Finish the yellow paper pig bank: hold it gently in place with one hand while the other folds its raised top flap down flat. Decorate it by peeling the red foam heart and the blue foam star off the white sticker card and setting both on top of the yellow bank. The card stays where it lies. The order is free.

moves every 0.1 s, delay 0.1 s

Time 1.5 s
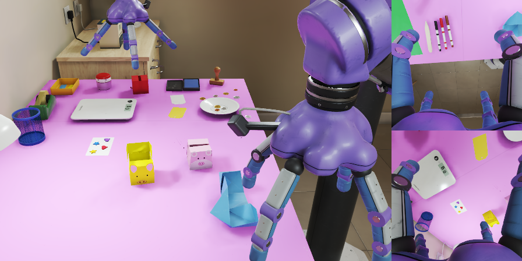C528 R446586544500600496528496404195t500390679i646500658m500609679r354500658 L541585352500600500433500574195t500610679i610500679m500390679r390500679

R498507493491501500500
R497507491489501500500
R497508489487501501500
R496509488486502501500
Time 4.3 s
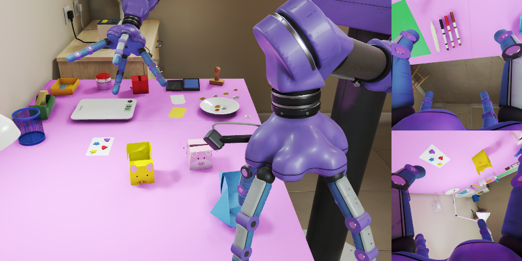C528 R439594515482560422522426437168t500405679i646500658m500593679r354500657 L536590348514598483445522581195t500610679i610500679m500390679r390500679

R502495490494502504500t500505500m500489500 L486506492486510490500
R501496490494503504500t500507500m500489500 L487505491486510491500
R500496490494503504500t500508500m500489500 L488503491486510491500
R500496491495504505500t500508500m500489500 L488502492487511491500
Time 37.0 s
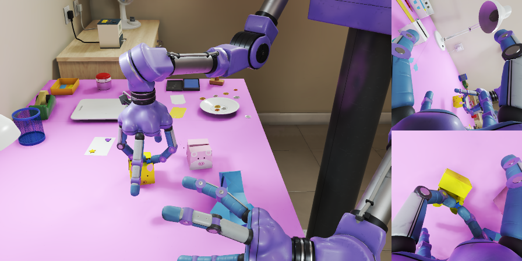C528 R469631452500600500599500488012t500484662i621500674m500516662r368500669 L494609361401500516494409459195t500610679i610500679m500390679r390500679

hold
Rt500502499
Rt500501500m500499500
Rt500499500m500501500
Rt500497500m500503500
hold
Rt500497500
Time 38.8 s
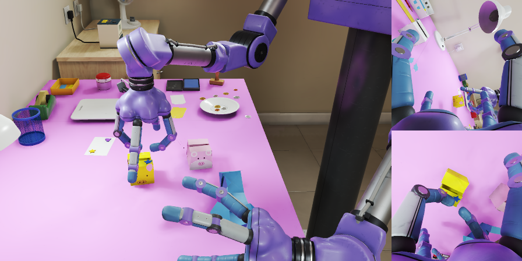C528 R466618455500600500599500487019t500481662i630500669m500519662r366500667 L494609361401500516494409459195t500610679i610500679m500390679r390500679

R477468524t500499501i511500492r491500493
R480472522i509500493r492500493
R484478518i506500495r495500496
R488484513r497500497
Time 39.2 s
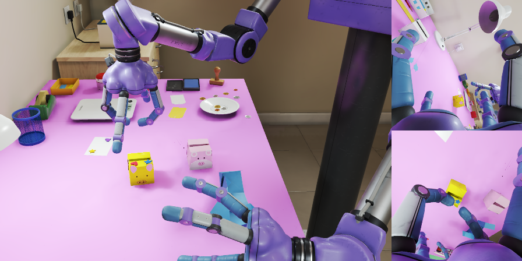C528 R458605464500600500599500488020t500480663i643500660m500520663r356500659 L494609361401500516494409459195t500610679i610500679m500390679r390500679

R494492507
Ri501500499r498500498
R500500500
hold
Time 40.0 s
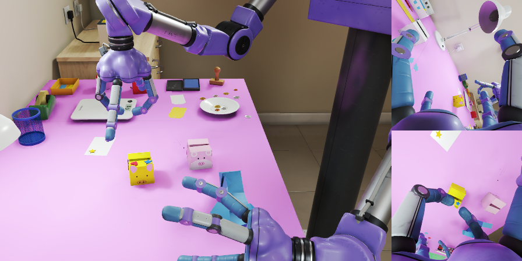C528 R455602467500600500599500488020t500480663i646500657m500520663r356500659 L494609361401500516494409459195t500610679i610500679m500390679r390500679

hold
hold
hold
hold
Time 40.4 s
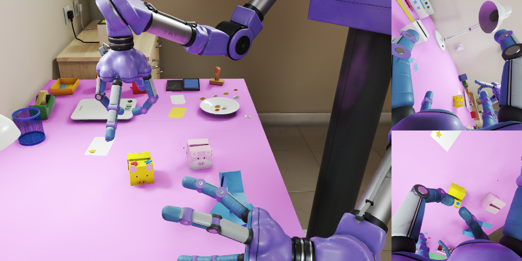C528 R455602467500600500599500488020t500480663i646500657m500520663r356500659 L494609361401500516494409459195t500610679i610500679m500390679r390500679

done
